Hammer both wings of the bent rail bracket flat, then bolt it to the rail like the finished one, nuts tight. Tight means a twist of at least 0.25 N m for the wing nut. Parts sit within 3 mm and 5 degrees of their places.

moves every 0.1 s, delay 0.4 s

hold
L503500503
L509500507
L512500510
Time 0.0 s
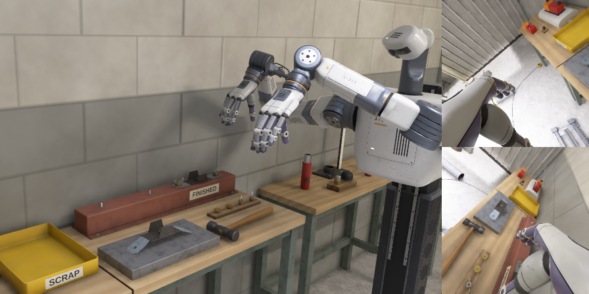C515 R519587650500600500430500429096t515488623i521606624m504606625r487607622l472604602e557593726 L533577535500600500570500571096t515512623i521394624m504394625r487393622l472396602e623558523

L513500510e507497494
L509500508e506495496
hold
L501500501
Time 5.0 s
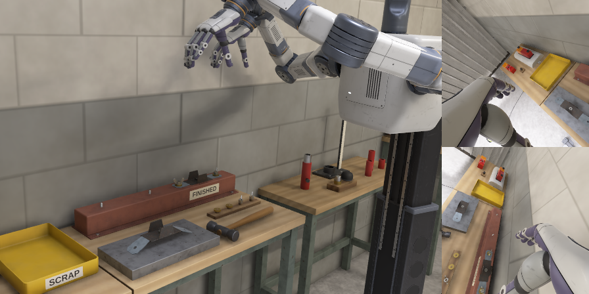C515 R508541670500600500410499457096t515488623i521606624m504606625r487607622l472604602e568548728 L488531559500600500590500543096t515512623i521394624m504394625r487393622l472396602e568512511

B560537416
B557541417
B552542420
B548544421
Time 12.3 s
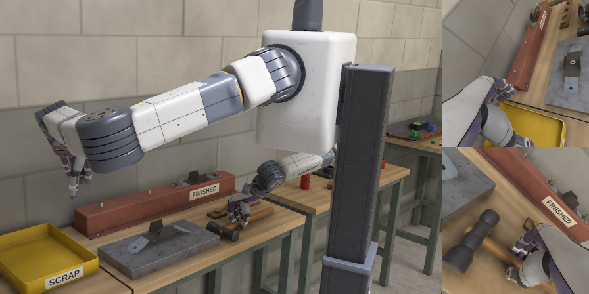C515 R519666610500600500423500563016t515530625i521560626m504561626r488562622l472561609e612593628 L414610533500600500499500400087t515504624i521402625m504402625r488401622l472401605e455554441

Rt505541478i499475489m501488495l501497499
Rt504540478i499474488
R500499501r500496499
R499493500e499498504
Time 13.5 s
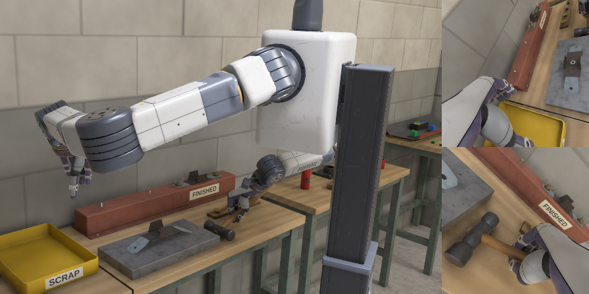C515 R519660610500600500423500564000t517549618i522555625m505550621r488556620l473556608e611593629 L414610533500600500499500400087t515504624i521402625m504402625r488401622l472401605e455554441

R500497499499500501500
Ri497473486r500499500
R500497500m500490492r502485491l505487494
Rm500485489
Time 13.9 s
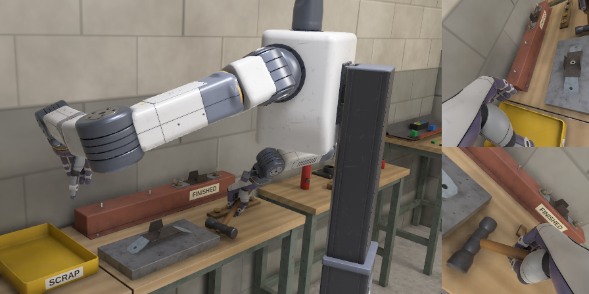C515 R518656609501600501423500563000t516548619i521554625m505548621r488554620l473556608e611592629 L414610533500600500499500400087t515504624i521402625m504402625r488401622l472401605e455554441

Rm500486489r502485490l504491496
R500497500499500501500m500486488r502487489l500501500
Rm500487487r502488488l498504502
Rt503524487m500488487r502489487l497503502
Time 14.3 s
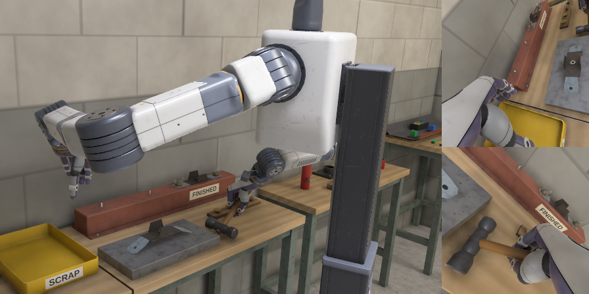C515 R518656609501600500423500563000t516547619i521554625m505547620r488550618l474553607e612592629 L414610533500600500499500400087t515504624i521402625m504402625r488401622l472401605e455554441

R500498499m500488487r501492489l499500500
Rm501489486r500493488l504492495
hold
Rm500491489r500498492
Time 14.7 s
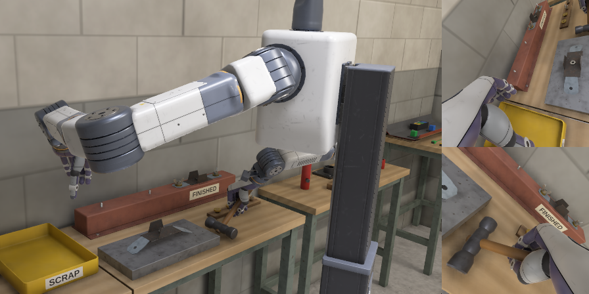C515 R518655609501600500423500563000t516547620i521554625m505536611r491529601l476547604e612592630 L414610533500600500499500400087t515504624i521402625m504402625r488401622l472401605e455554441

Rm500489486r501497491
Rr501497490
Rr502496488
R500498500500500501500m500490487r502495487
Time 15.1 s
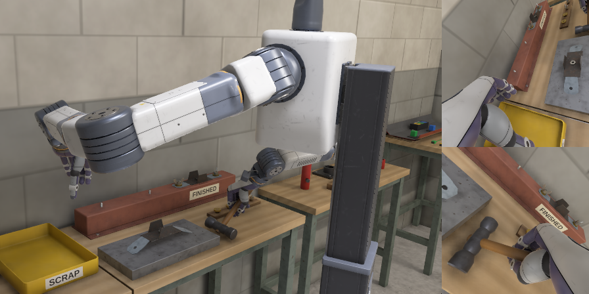C515 R518656609501600500423500563000t516547620i521554625m505534609r492524593l478541601e612592629 L414610533500600500499500400087t515504624i521402625m504402625r488401622l472401605e455554441

R501500502503500498500r501495486
R503503503508500494500m500490487r499496487
R504505505512500492500
R506507505513500490500
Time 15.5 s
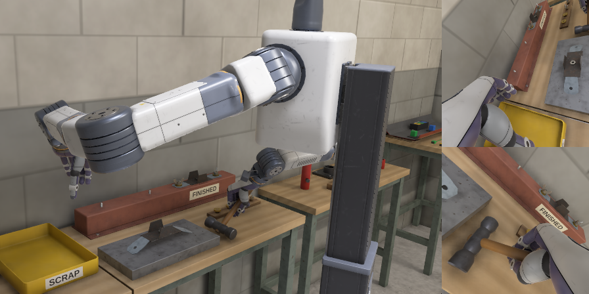C515 R518656609501600500423500563000t516547620i521553625m505533608r493524586l478540600e612592629 L414610533500600500499500400087t515504624i521402625m504402625r488401622l472401605e455554441

R506508507514500489500
R506510506515500489500r500500496e484515488
R505513507516500488500r499501498e483515488
R505513506515500488500
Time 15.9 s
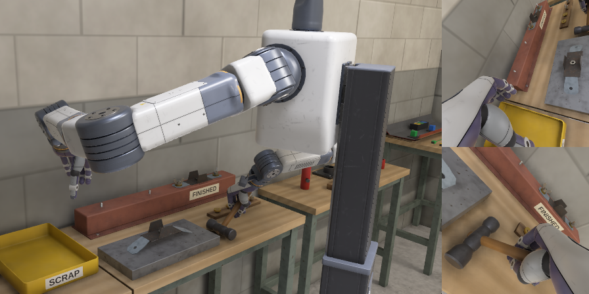C515 R520658611510599512423500563000t515547620i521551625m505533608r492521576l479540600e608597625 L414610533500600500499500400087t515504624i521402625m504402625r488401622l472401605e455554441

R504509505511500491500r499501498
Rr499501497
R501500500r499501497
R500500500t502514493i498482490m500494491r500505501
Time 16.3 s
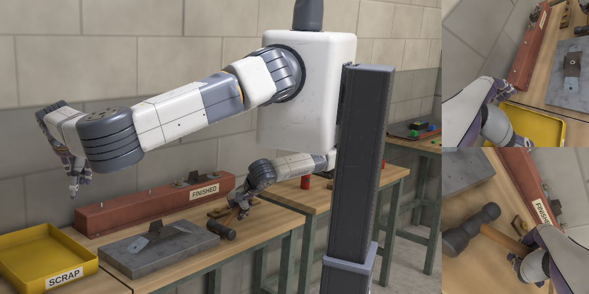C515 R523662615526591532423500563000t515548620i521551625m505533608r491520572l479540600e602602621 L414610533500600500499500400087t515504624i521402625m504402625r488401622l472401605e455554441

Rt495474504i499495497m500496493r502507503
Rt493465504i499493496m500493489r503508503
Rt493465504i499491495r502508503
Rt492471502i499492495m501496491r501506500l501499499
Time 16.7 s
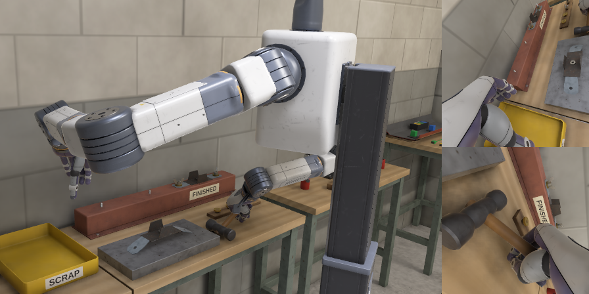C515 R524663616531587538423500563000t515548620i521551625m505533608r490522570l479540600e601603620 L414610533500600500499500400087t515504624i521402625m504402625r488401622l472401605e455554441

Rt495487500i500494496m501498493r500504499l502498498
Ri500495496m500499494r500502498
Ri500496496m500500494
Ri499497496m500500494
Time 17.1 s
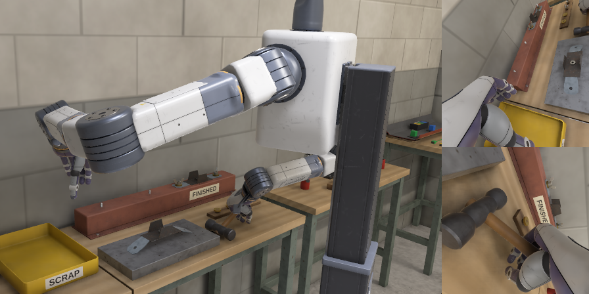C515 R524663616531587538423500563000t513521624i520545621m505528600r493530574l479540600e601603620 L414610533500600500499500400087t515504624i521402625m504402625r488401622l472401605e455554441

Rm500501495l500499500
Ri500499498m500501495
Ri500499498m500501495
Ri500498498m500501495r500501499
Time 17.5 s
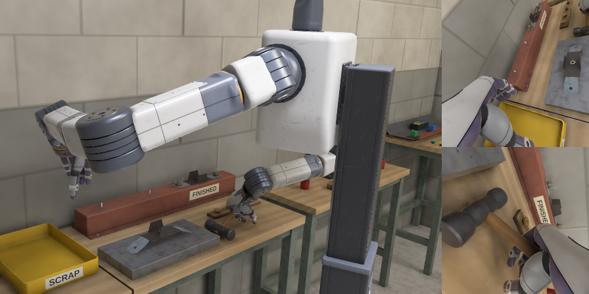C515 R524664616531587538423500563009t508508624i520538615m505526591r493532573l480539599e601603620 L414610533500600500499500400087t515504624i521402625m504402625r488401622l472401605e455554441

Ri500499498m500502495l501499499
Rm500502495
R500500500501500500500m500502495r500501498
R501500500502500499500i501498498m500502495
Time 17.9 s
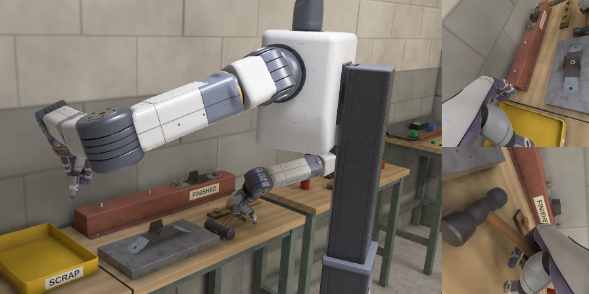C515 R524663616531587538423500563009t508508624i520537613m505527585r493532573l480539599e601603620 L414610533500600500499500400087t515504624i521402625m504402625r488401622l472401605e455554441

R501500500i501498498m500502495
R500500501502501499500i501498498m500503496
R500500501502501499500i500499498m500503496
R500500501i500500498m500503496
R501501500501500498500i501499498m500503496
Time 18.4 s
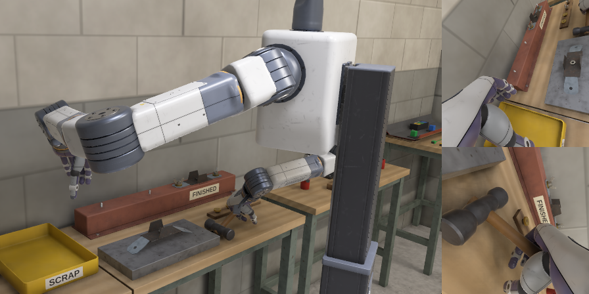C515 R524664616531587539422500563010t508508624i520535610m505530577r494532572l480539599e601603620 L414610533500600500499500400087t515504624i521402625m504402625r488401622l472401605e455554441

R501501501502500498500m500503496
Ri501499498m500503495
R500500501502500499500m499503495
hold
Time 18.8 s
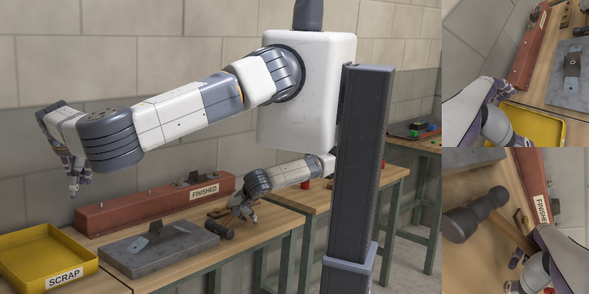C515 R524664617533586540423499564010t508508624i521534607m506533572r494532571l480539599e600604619 L414610533500600500499500400087t515504624i521402625m504402625r488401622l472401605e455554441

Ri500501500m499504496
Rm499504497
hold
Rm499505498r500501500
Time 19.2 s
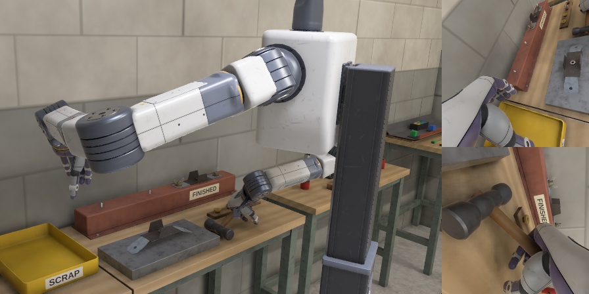C515 R525664617534584542423500563011t508508624i522533605m506535568r494533571l480539599e600604619 L414610533500600500499500400087t515504624i521402625m504402625r488401622l472401605e455554441

Rm500505499r500503501l502499499
hold
Ri500499500l502499499
Rr500501500
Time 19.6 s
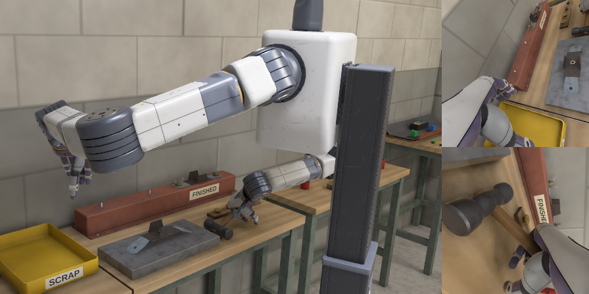C515 R525664617534584543422500563012t508508624i522534605m505536567r494533571l480539599e600604619 L414610533500600500499500400087t515504624i521402625m504402625r488401622l472401605e455554441

Rm500504498
Rm500504497
hold
hold
Rm499504497l502499500
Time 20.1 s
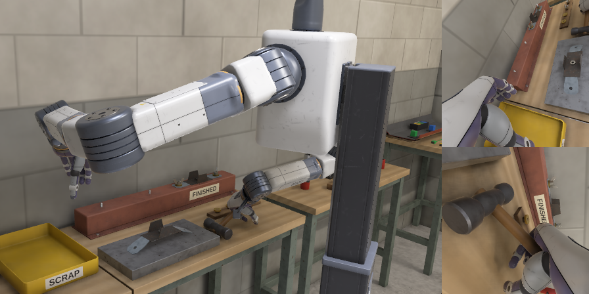C515 R525664617534584543422500563013t508508624i521535607m506537567r494535571l480539599e600604619 L414610533500600500499500400087t515504624i521402625m504402625r488401622l472401605e455554441

Rl501500500
Rm498504497
Rr500501499l502499499
Rm499504498r500501501l501499499
Ri501497497m500505498r499502500
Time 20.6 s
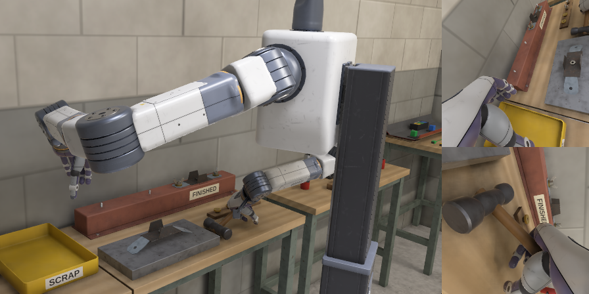C515 R525664617534584543423500563013t508508624i521535607m506537567r494535571l480539599e600604619 L414610533500600500499500400087t515504624i521402625m504402625r488401622l472401605e455554441

Ri499496494r498500492l497506500
Rm501505499r497499490
Rm501505499r496499490l497506500
Rm501505499r496500490l499503499
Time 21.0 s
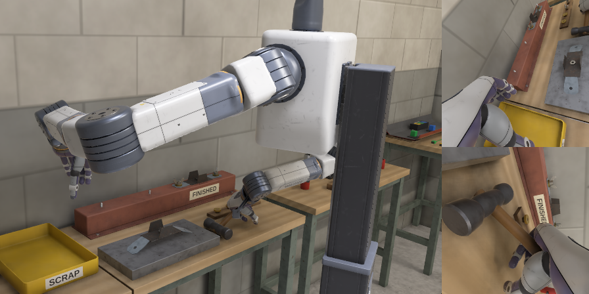C515 R525664617534584542423500563013t508508624i521535607m505537566r494535571l480539599e600604619 L414610533500600500499500400087t515504624i521402625m504402625r488401622l472401605e455554441

Ri500498498r495501491l501499497
Rr497502492l502497498
Rm500506500r500503494l502496500
Rm499506501r503504496
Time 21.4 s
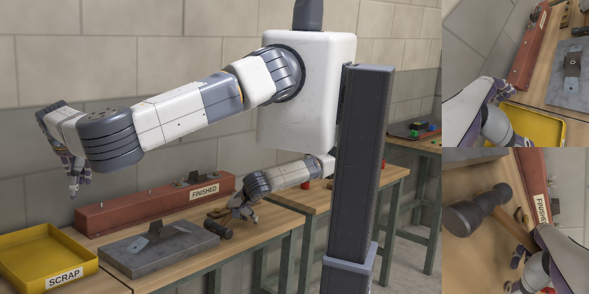C515 R525664617534584542423499564013t508508624i520533603m506538565r491534563l477545599e600604619 L414610533500600500499500400087t515504624i521402625m504402625r488401622l472401605e455554441

Rr504505499
Rm499506501r503506501l500499500
Rm499506501r503507502l500498499
Rm499506500r501506501
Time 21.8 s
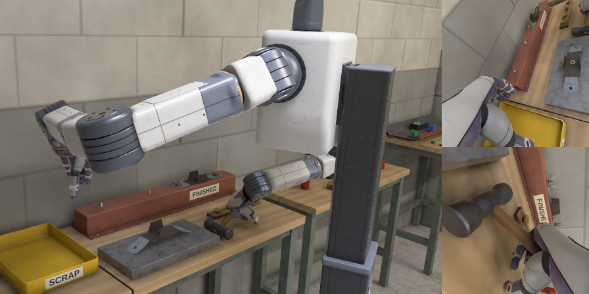C515 R525664617534584542423499564012t508508624i520533602m506538564r488534558l479543597e600604619 L414610533500600500499500400087t515504624i521402625m504402625r488401622l472401605e455554441

Rm499505499l501497498
Ri499497494m500505498r497505499l502496497
Ri499496493m501504498r496504499l502495497
Ri499496493m501504497r496504498
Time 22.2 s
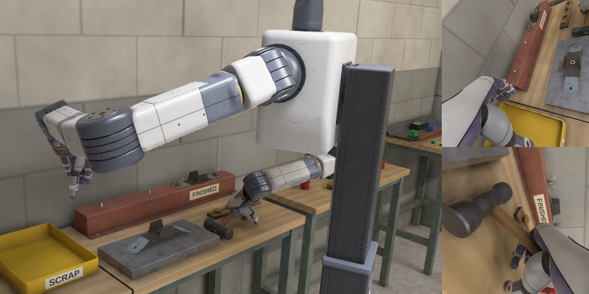C515 R525664617534584542423500563013t508508624i520534602m505539566r492537560l479542598e600604619 L414610533500600500499500400087t515504624i521402625m504402625r488401622l472401605e455554441

Rm502504497r496504497
Ri499497496r497504497
Ri499498496l501498499
Ri499498495m499505499r500504498l501499500
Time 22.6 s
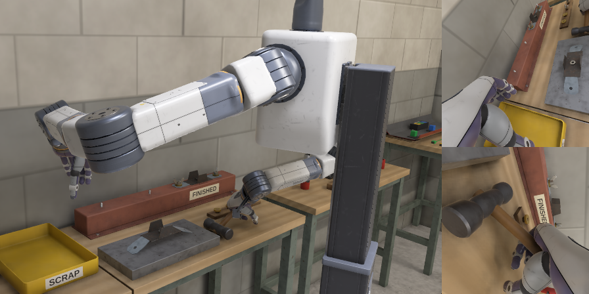C515 R525664617535584542423500563013t508508624i520533599m505539565r490536560l480541597e600604619 L414610533500600500499500400087t515504624i521402625m504402625r488401622l472401605e455554441

Rm498506500r502505498l500501501
Ri499498496m497506501r503505499l500502501
Ri499498496m498507502r503506500l500502500
Ri498498495
Rl501499498
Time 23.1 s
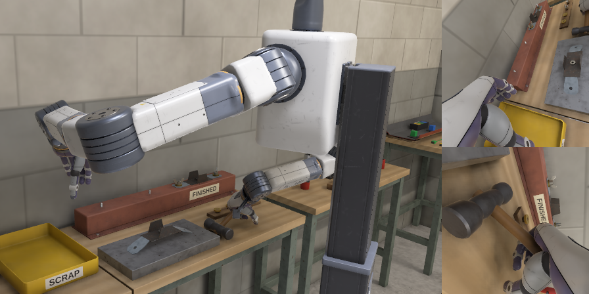C515 R525664617534584542423499564012t508508624i519532594m507539564r488536559l479540597e600604619 L414610533500600500499500400087t515504624i521402625m504402625r488401622l472401605e455554441

Ri499498496m500505500r499504497l502496498
R500499499500500500500m501505498r497503495l502494497
R499493498497501500500m502504497r496502494l503492497
R498484498492504501500i499498497m503504497r496502494l503493497
